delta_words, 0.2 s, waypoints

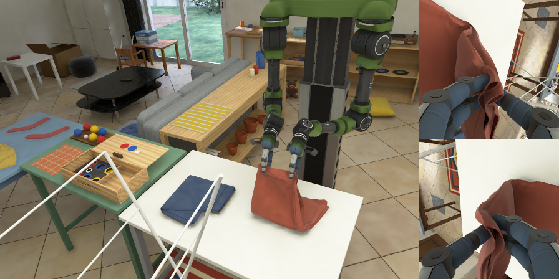R 161 851 1112, -25 76 -60, 28 65 71, 0, tips 0 -5 145, 12 10 148, -12 11 148. L 268 850 1052, -29 72 -63, -30 -69 -66, 0, tips 0 7 145, 12 -8 147, -12 -7 148. Base. Camera 1852, -5 52 85, 100 9 0

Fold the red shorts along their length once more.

R right 16 down 22 away 30 tipnear 2 ccw 1 tipleft 1t500531479i500473485m500474486 L right 16 down 21 away 33 tipnear 2 tipleft 1t500471481i500524487m500526485
